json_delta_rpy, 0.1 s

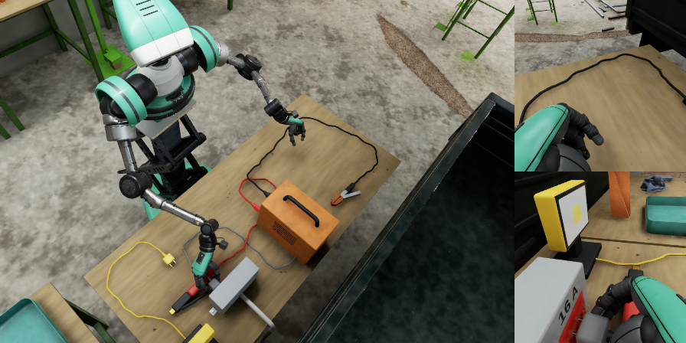R 652 -409 908, 61 -6 -79, -12 -99 -1, 31, tips 14 24 124, 23 70 125, 6 70 125, -10 43 56, -22 42 51. L 537 303 988, 52 -24 -82, -17 -97 18, 27, tips 15 -18 124, 15 -76 125, 6 -43 74, -10 -40 66, -22 -39 59. Base. Camera 887 -654 2281, -26 46 -85, 78 61 10

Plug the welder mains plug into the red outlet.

{"right": {"position": {"x": 2.3, "y": 0.3, "z": 0.0}, "rotation": {"roll": -0.1, "pitch": -0.4, "yaw": -0.3}, "grip": 0.16}, "base": {"forward": -0.2, "left": 0.0, "turn_left": 0.0}}
